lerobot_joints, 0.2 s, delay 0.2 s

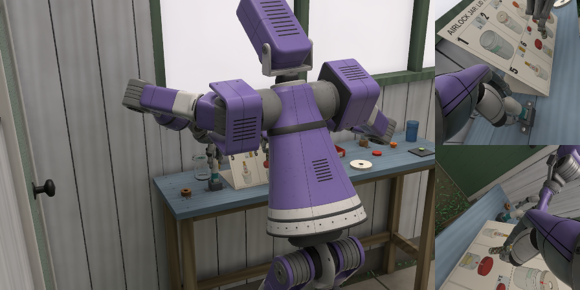R joints 46 52 -34 126 66 -63 -47, 429 -124 146, 43 -1 -90, 2 100 0, 2, tips 15 34 124, 16 58 126, 7 45 62, -10 43 56. L joints 120 42 -127 110 61 -25 37, 475 80 113, -1 0 -100, -65 76 1, 37, tips 15 -20 125, 23 -72 125, 6 -73 125, -10 -40 66. Torso joints 471. Base. Camera -1179 708 863, 87 -34 -36, -37 -93 -3
{"right_j1.pos": 45.8, "right_j2.pos": 51.7, "right_j3.pos": -34.4, "right_j4.pos": 125.6, "right_j5.pos": 65.6, "right_j6.pos": -63.0, "right_j7.pos": -47.5, "right_grip.pos": 2, "right_thumb_x.pos": 15.3, "right_thumb_y.pos": 34.3, "right_thumb_z.pos": 124.3, "right_index_x.pos": 15.8, "right_index_y.pos": 57.9, "right_index_z.pos": 125.8, "right_middle_x.pos": 6.6, "right_middle_y.pos": 45.1, "right_middle_z.pos": 62.3, "right_ring_x.pos": -10.0, "right_ring_y.pos": 42.6, "right_ring_z.pos": 55.7, "left_j1.pos": 119.9, "left_j2.pos": 41.9, "left_j3.pos": -126.9, "left_j4.pos": 109.9, "left_j5.pos": 61.1, "left_j6.pos": -25.4, "left_j7.pos": 36.9, "left_grip.pos": 39, "left_thumb_x.pos": 15.2, "left_thumb_y.pos": -20.4, "left_thumb_z.pos": 124.6, "left_index_x.pos": 23.3, "left_index_y.pos": -72.5, "left_index_z.pos": 125.2, "left_middle_x.pos": 6.4, "left_middle_y.pos": -72.7, "left_middle_z.pos": 125.0, "left_ring_x.pos": -9.8, "left_ring_y.pos": -40.1, "left_ring_z.pos": 65.6, "t1.pos": 470.9, "forward.pos": 0.0, "left.pos": 0.0, "turn_left.pos": 0.0}

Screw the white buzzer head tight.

{"right_j1.pos": 45.7, "right_j2.pos": 51.8, "right_j3.pos": -34.3, "right_j4.pos": 125.6, "right_j5.pos": 65.7, "right_j6.pos": -63.0, "right_j7.pos": -47.6, "right_grip.pos": 0, "right_thumb_x.pos": 15.9, "right_thumb_y.pos": 46.0, "right_thumb_z.pos": 121.1, "right_index_x.pos": 17.9, "right_index_y.pos": 45.3, "right_index_z.pos": 121.5, "right_middle_x.pos": 6.6, "right_middle_y.pos": 45.1, "right_middle_z.pos": 62.2, "right_ring_x.pos": -10.0, "right_ring_y.pos": 42.7, "right_ring_z.pos": 55.6, "left_j1.pos": 106.6, "left_j2.pos": 39.3, "left_j3.pos": -110.5, "left_j4.pos": 117.5, "left_j5.pos": 36.6, "left_j6.pos": -66.4, "left_j7.pos": 89.9, "left_grip.pos": 38, "left_thumb_x.pos": 15.4, "left_thumb_y.pos": -20.2, "left_thumb_z.pos": 124.6, "left_index_x.pos": 23.3, "left_index_y.pos": -72.5, "left_index_z.pos": 125.1, "left_middle_x.pos": 6.4, "left_middle_y.pos": -72.7, "left_middle_z.pos": 125.0, "left_ring_x.pos": -9.8, "left_ring_y.pos": -40.1, "left_ring_z.pos": 64.9, "t1.pos": 471.1, "forward.pos": 0.0, "left.pos": 0.1, "turn_left.pos": 0.0}
